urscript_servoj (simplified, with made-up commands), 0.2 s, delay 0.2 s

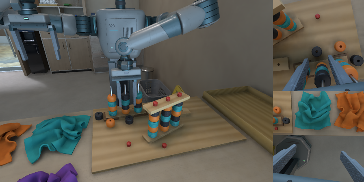R joints 104 68 -77 126 -70 107 -118, 434 -358 312, 0 0 -100, 0 -100 0, 128. L joints 104 15 -113 115 -95 70 -76, 527 10 111, 16 2 -99, 8 -100 -1, 56. Torso joints 693. Base. Camera 1102 -14 495, -87 10 -48, 11 99 2
right: servoj([1.8211, 1.1799, -1.3496, 2.2039, -1.2159, 1.8710, -2.0525])
right: rq_move(0)
left: servoj([1.8078, 0.2587, -1.9669, 2.0003, -1.6626, 1.2167, -1.3208])
left: rq_move(143)
set_torso([0.693])
set_base([0.000, 0.000, 0.0000])

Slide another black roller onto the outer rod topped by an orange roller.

right: servoj([1.8216, 1.1819, -1.3492, 2.2054, -1.2150, 1.8711, -2.0528])
left: servoj([1.7087, 0.2864, -1.9655, 1.8115, -1.5259, 1.1935, -1.6489])
set_base([0.000, 0.000, -0.0003])
